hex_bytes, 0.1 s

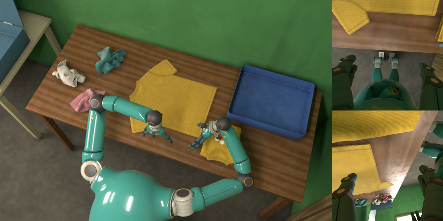R 106 1670 696, -55 83 8, -31 -12 -94, 126, tips 0 -75 146, 12 74 147, -12 74 147. L -100 1580 652, 0 100 0, 94 0 -34, 126, tips 0 75 145, 12 -74 147, -12 -74 147. Base. Camera 1775, -3 89 46, 100 3 0

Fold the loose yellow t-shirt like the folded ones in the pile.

7D27D18127FE8737E7000800800800800800800800800800800800800800800800000800800800800800800800800800800800800
